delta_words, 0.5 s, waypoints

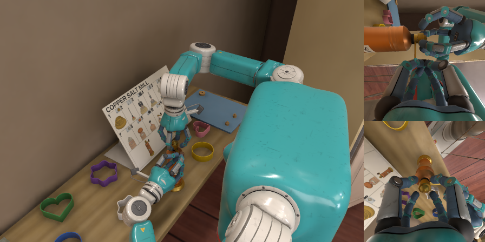R -15 672 747, 0 100 0, -35 0 -94, 37, tips 0 -25 123, 25 0 123, 0 25 123, -25 0 123. L -2 677 678, 51 -9 86, -64 -71 30, 6, tips 0 10 123, 10 0 124, 0 -10 123, -9 0 123. Base. Camera 1697, 1 62 79, 100 -1 0

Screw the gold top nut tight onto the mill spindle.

R near 1 cw 3 close 16t500508500i491500500m500491500r506500500 L right 0 open 1i500500500m500500500r500500500 B500500500
